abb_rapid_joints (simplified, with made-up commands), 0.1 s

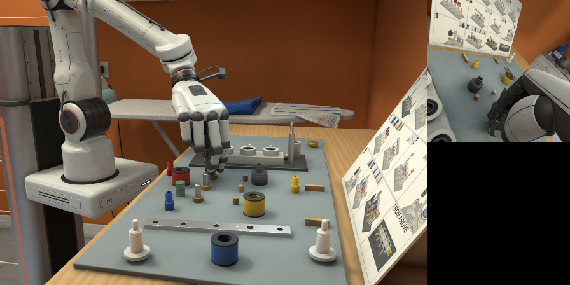R joints -2 -15 134 -60 40 64, 532 -65 45, 10 -7 -99, 80 -59 12, 2, tips 22 52 177, 34 75 179, 9 76 179, -14 57 94, -30 55 84. Torso joints 368. Base. Camera 957 -792 320, -48 84 -26, 87 50 -1
MoveAbsJ [-2.4,-14.8,133.5,-60.0,40.1,63.7], v10, fine, tool0;
g_MoveTo 2.4;
Set_thumb [21.7,52.2,177.4];
Set_index [34.0,75.4,178.9];
Set_middle [9.3,76.4,179.1];
Set_ring [-14.1,57.0,93.7];
Set_little [-30.4,55.3,84.5];
Set_torso [368.3];
Set_base [0.0,0.0,0.0];

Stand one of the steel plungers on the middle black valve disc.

MoveAbsJ [-2.4,-14.8,133.5,-60.1,40.0,63.8], v10, fine, tool0;
g_MoveTo 0.2;
Set_thumb [22.7,63.2,173.4];
Set_index [33.0,74.4,176.9];
Set_middle [8.2,75.1,176.2];
Set_ring [-14.1,57.0,89.7];
Set_little [-29.4,56.3,80.5];
Set_base [0.1,0.0,0.0];
